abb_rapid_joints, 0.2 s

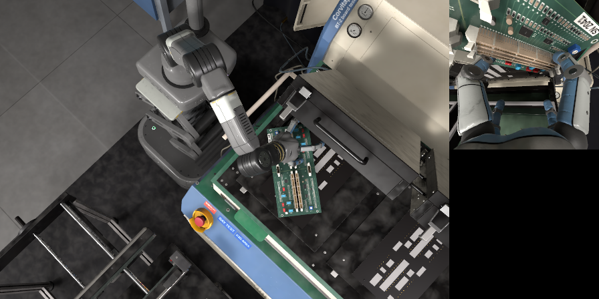R joints 19 37 74 51 83 -153, 487 30 471, 15 76 -63, -57 58 58, 113, tips 0 -64 123, 64 0 123, 0 63 123, -63 0 123. Torso joints 209. Camera 583 -391 1658, -19 20 -96, 73 69 0
MoveAbsJ [18.6,36.6,74.1,51.2,82.7,-153.0], vmax, fine, tool0;
g_MoveTo 113.0;
Set_thumb [0.0,-63.6,123.1];
Set_index [64.1,0.0,122.9];
Set_middle [0.0,62.8,123.1];
Set_ring [-62.7,0.0,123.0];
Set_torso [208.7];

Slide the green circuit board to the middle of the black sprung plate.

MoveAbsJ [18.0,35.7,75.9,52.2,79.7,-151.0], vmax, fine, tool0;
g_MoveTo 113.2;
Set_thumb [0.0,-63.9,123.1];
Set_index [63.7,0.0,123.0];
Set_middle [0.0,63.1,123.1];
Set_ring [-63.1,0.0,122.9];
